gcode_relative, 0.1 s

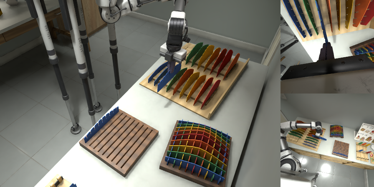R 663 -101 991, 0 0 -100, 100 -9 0, 1. Base. Camera 965 -888 1631, -37 62 -69, 85 52 1

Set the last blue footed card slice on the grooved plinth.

G91 G1 X3.1 Y-23.9 Z-1.3 A0.0 B0.0 C0.0 S0.1
